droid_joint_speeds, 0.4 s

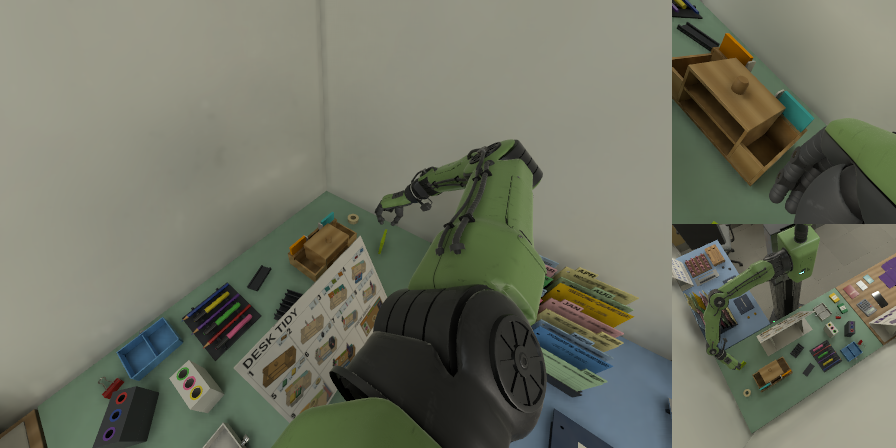R joints -54 95 59 42 79, 347 -632 159, 0 -1 -100, 94 34 -1, 24, tips 15 27 125, 24 66 125, 6 66 125, -10 41 66. Torso joints 776. Base. Head -49 46. Camera 103 -61 753, 46 -52 -72, -75 -66 0

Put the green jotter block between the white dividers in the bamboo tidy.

[0.00, 0.00, 0.00, 0.00, 0.00, 0.75, 0.000, 0.000, 0.000, 0.000, 0.000, 0.000, 0.000, 0.000, 0.000, 0.000, 0.000, 0.000, -0.098, 0.000, 0.000, 0.000, 0.00, 0.00]
